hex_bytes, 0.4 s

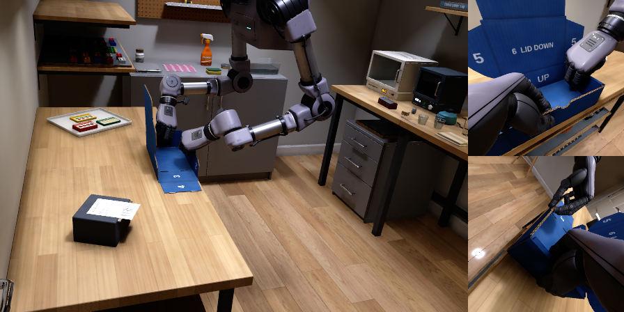R -206 632 1523, -28 96 -1, 35 9 -93, 5, tips 15 34 124, 21 54 125, 5 53 124, -12 43 55, -28 40 51. L -96 609 1414, -11 83 54, 99 2 17, 0, tips 15 -40 124, 21 -52 125, 5 -51 124, -12 -43 55, -28 -40 51. Base. Camera 1485, 4 40 92, 99 -11 0

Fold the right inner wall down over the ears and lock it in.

95280D7A17F57FE801FFF7F97CE81480781680B800800800800800800800800800830963819800800800FFF800800800800800800800800800800800800800800800800800800
